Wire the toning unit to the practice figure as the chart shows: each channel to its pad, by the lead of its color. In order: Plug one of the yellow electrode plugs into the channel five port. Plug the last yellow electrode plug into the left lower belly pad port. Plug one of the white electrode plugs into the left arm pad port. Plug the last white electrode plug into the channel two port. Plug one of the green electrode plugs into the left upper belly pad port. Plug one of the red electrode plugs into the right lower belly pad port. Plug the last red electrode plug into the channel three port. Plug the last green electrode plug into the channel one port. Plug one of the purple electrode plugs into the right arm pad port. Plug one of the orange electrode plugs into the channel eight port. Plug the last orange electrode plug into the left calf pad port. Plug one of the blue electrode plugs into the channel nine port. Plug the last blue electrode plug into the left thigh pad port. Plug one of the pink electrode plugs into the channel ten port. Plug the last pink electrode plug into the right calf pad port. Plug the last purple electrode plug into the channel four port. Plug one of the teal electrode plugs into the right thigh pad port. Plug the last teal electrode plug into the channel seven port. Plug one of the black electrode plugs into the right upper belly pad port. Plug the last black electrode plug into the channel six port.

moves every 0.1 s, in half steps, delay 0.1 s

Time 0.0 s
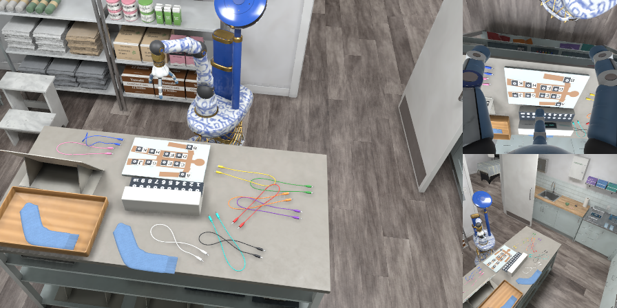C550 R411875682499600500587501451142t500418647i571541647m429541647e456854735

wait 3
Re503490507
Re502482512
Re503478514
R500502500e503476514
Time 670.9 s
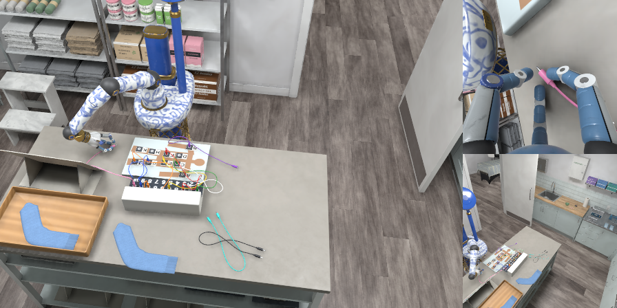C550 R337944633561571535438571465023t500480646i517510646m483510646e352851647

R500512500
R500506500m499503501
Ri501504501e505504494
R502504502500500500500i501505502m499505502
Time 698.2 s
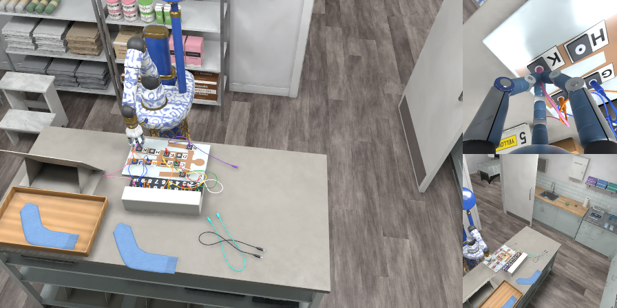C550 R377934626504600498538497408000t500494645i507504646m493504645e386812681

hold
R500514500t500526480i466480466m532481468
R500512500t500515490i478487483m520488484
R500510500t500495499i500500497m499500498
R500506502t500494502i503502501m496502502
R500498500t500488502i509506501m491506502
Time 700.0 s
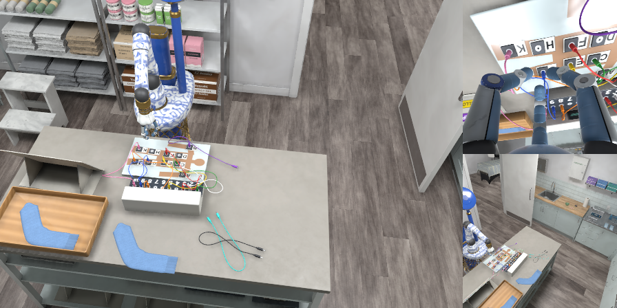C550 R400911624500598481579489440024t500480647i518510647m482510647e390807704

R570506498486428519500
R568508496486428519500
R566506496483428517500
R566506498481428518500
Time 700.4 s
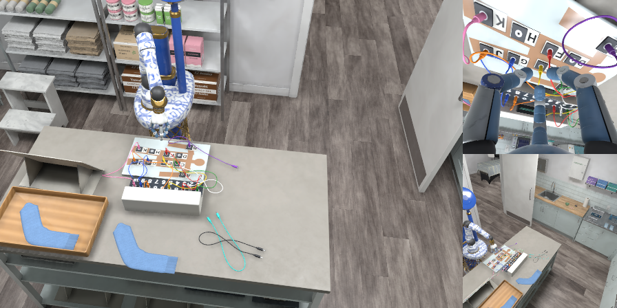C550 R415912622499595470600499493024t500480647i517510647m482510647e392807704

R566506498481428518500
R564506497483430517500
R564506495481430518500
R566508496481428518500
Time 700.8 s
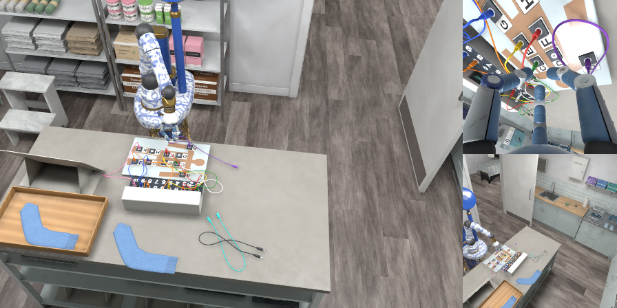C550 R430914621505591458588516545024t500480647i517510647m482510647e394807702

R566508496481428518500
R566506496479430516500
R568506494479428514500
R570508494479428514500
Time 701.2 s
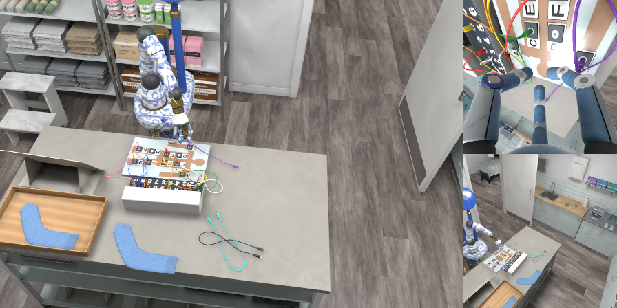C550 R446915620518585451547536580024t500480647i517510647m482510647e397808697

R570508494479430514500
R574506494477430512500
R578506491475428510500
R582510491475428508500
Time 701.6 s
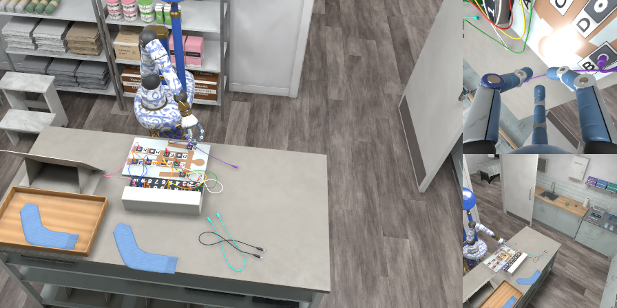C550 R463917619536580452495553585024t500480647i517510647m482510647e402810690

R583512489474428506500
R587518487474428504500
R591526486474430504500
R593540486474434502500
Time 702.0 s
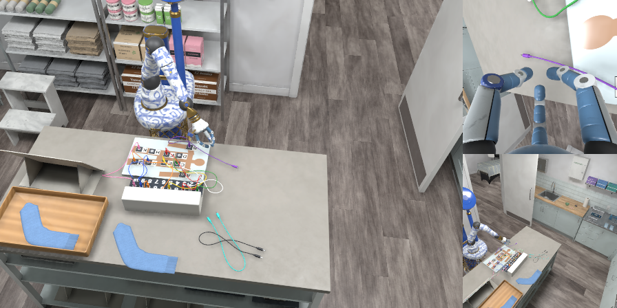C550 R483921617555575463450565557024t500480647i517510647m482510647e412817679

R587550487478442498500
R567548488486462497500
R546540492494480499500
R524524496
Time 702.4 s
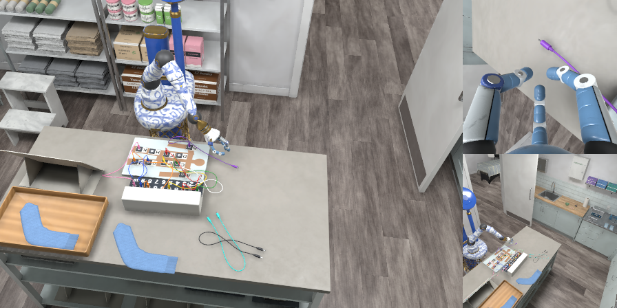C550 R501931616566572476433570526024t500480647i517510647m482510647e423827669

hold
hold
hold
hold
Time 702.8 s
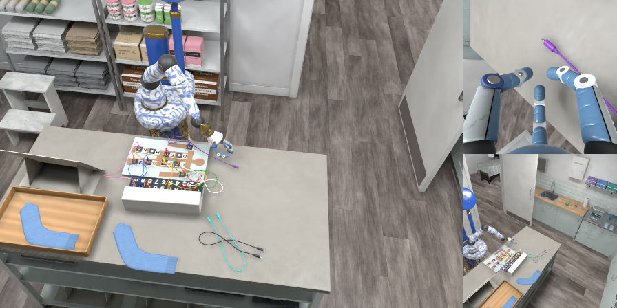C550 R503933616566571477433570524024t500480647i517510647m482510647e424828668

hold
R518506470
R533516443498502498500
R533528443
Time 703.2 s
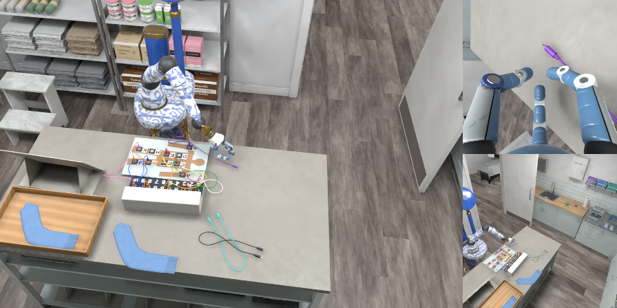C550 R507935609566571476433570525024t500480647i517510647m482510647e426832664

R527532458498502498500
R516532475e512534473
R505530488
R500524496500502500500
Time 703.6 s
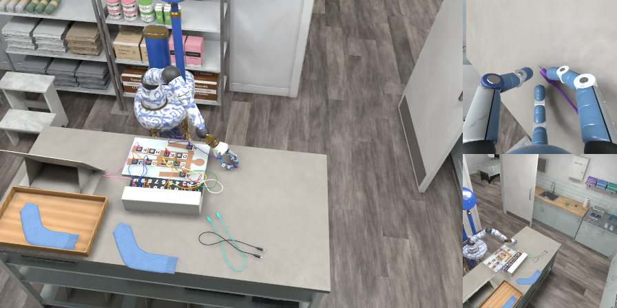C550 R510943603567571476434571524024t500480647i517510647m482510647e429840658

R500520500
hold
R500506500
Ri501503501
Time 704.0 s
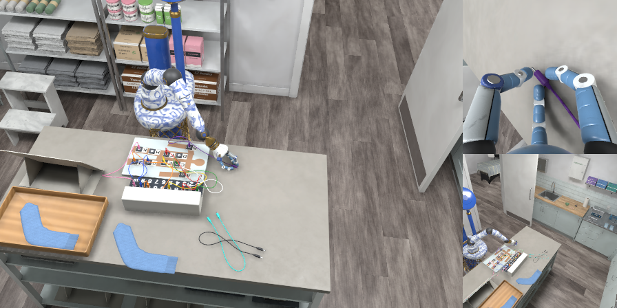C550 R510945603566570475434571525022t500480647i517508646m483508646e430841658

Rm500503501
Rt500504500i498502501m503501501
R500506500t500506500i496500501m504500501
R500508500t500506499m505499500
R500510500t500506499i495500500m505499500
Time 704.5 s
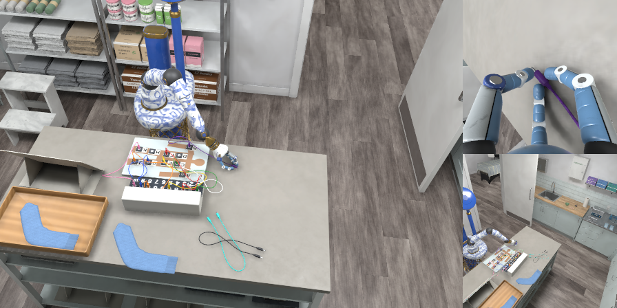C550 R510945603566570475434571525015t500484647i514506646m486506646e430841658

Rt500505500i495500501m505500501
R500508500t500501499i497502499m503501499
R502508500t500508495i488497493m512496493
R502510500t500516489i477491484m523491483
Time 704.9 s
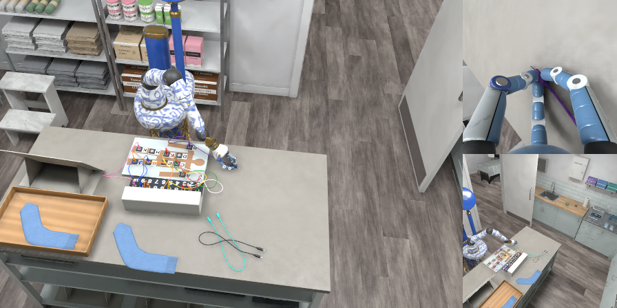C550 R510946603567570475434571525008t500488646i512503646m488503646e431842657

Rt500521487i472488479m529488478
hold
Rt500518489i473491481m526491481
Rt500517489
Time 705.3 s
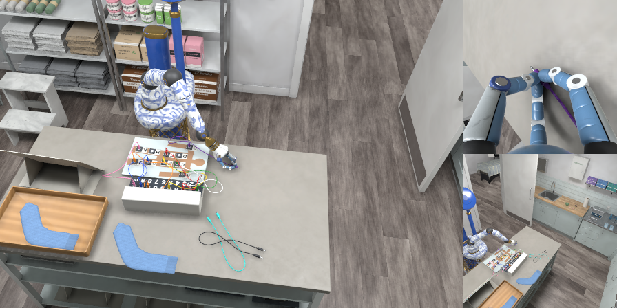C550 R511946603567570475435571525002t500492643i510501644m491500644e431842657

R500506500i473491480
R500496500
R500484500
R500474500i473489480m527489480
R498474500
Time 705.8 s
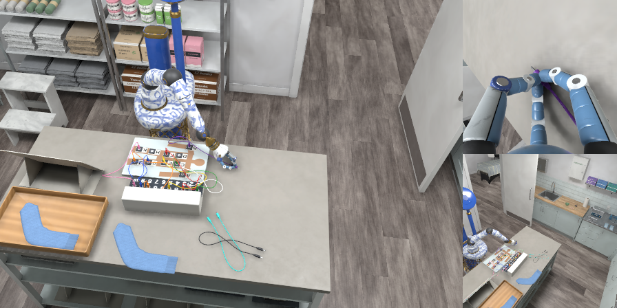C550 R511944603566571475434571525001t500494642i510501644m490501644e429840658

R500482500
hold
hold
hold
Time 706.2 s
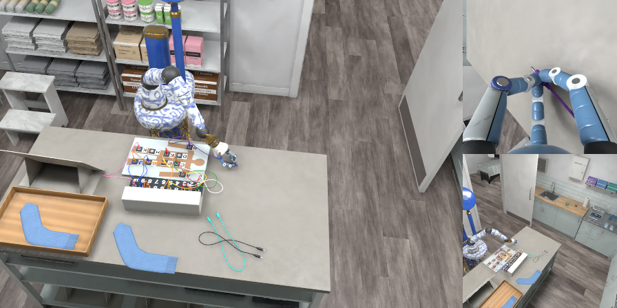C550 R511941603566571475434571525001t500494642i510501644m490501644e429839659

R490464497505512494500
R479430492511524489500
R475418490521534484500
R479424490528544480500
